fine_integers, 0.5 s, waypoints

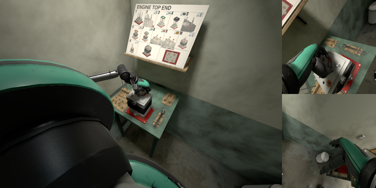R 378 -440 493, 0 0 -100, 100 0 0, 96, tips 15 -12 123, 21 106 124, 4 106 125, -13 107 122, -28 104 102. L 384 337 200, 0 1 -100, -94 35 0, 5, tips 18 -32 107, 18 -60 109, 6 -44 66, -10 -41 58, -22 -40 53. Base. Head 43 45. Camera 63 55 641, 51 48 -71, 68 -73 -1
37768,-43992,49306,-22211,-22214,-3,9600,1493,-1205,12306,2112,10564,12424,394,10632,12532,-1255,10668,12163,-2815,10435,10223,38393,33685,19951,-17881,25778,109,475,1790,-3206,10663,1836,-5984,10865,649,-4378,6586,-963,-4060,5836,-2151,-4006,5282,0,0,0,7509,7844

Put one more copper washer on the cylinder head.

37802,-43982,49294,-22211,-22215,-2,9600,1492,-1200,12307,2112,10562,12425,393,10631,12533,-1256,10666,12164,-2816,10434,10224,38364,33691,21515,-17875,25788,125,178,1790,-3306,10563,1936,-5584,10665,649,-4407,6640,-962,-4171,5920,-2158,-4027,5363,11,-1,0,7510,7841
